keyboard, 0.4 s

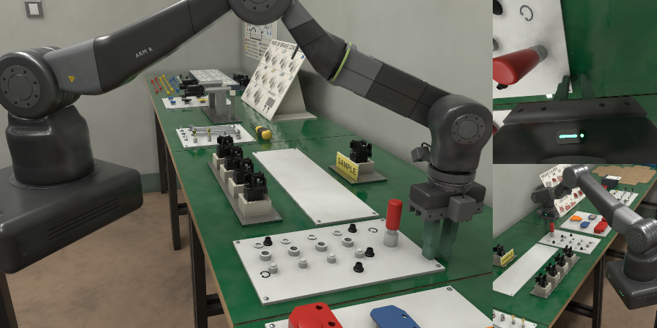R 323 394 622, 0 100 0, 96 0 27, 22. Base. Camera 406, 0 35 94, 100 0 0

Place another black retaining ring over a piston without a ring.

> a1 r16 e16
